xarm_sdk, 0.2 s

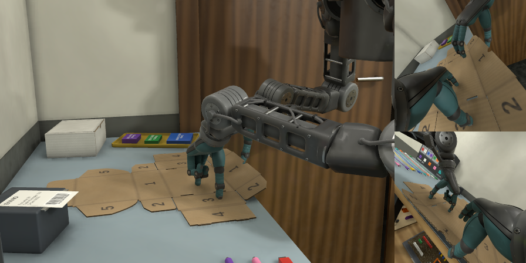R 359 -20 47, 30 22 -93, 77 53 37, 75, tips 15 -1 124, 21 88 126, 4 88 125, -12 89 122. L 405 119 16, 0 1 -100, -51 86 1, 55, tips 15 0 124, 13 -97 124, 6 -44 74, -10 -40 66. Base. Camera 366 1053 349, 6 -97 -21, -100 -6 -2
right.set_servo_cartesian([359.1, -19.8, 46.6, 158.4, -0.5, 124.8])
right.set_gripper_position(660)
right.move_thumb(14.5, -1.2, 123.8)
right.move_index(21.4, 88.4, 125.7)
right.move_middle(3.9, 88.3, 125.2)
right.move_ring(-12.4, 89.2, 121.7)
left.set_servo_cartesian([404.9, 119.3, 15.7, 179.5, 0.4, -149.6])
left.set_gripper_position(491)
left.move_thumb(15.3, 0.2, 124.5)
left.move_index(12.8, -96.8, 124.4)
left.move_middle(6.4, -43.7, 74.4)
left.move_ring(-9.9, -40.4, 66.1)
base.move(0.0, 0.0, 0.0)

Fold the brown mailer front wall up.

right.set_servo_cartesian([371.5, -15.3, 54.8, 167.6, -0.2, 124.7])
right.set_gripper_position(521)
right.move_thumb(14.9, 10.3, 124.8)
right.move_index(21.5, 87.7, 125.8)
right.move_middle(3.8, 87.7, 125.4)
right.move_ring(-12.5, 89.7, 121.7)
left.set_servo_cartesian([402.0, 120.7, 6.4, 178.4, 0.2, -149.7])
left.set_gripper_position(525)
left.move_thumb(15.2, 3.2, 124.5)
left.move_index(14.8, -98.8, 125.4)
left.move_middle(6.4, -43.7, 73.7)
left.move_ring(-9.7, -40.4, 66.6)
base.move(0.0, 0.2, 0.0)
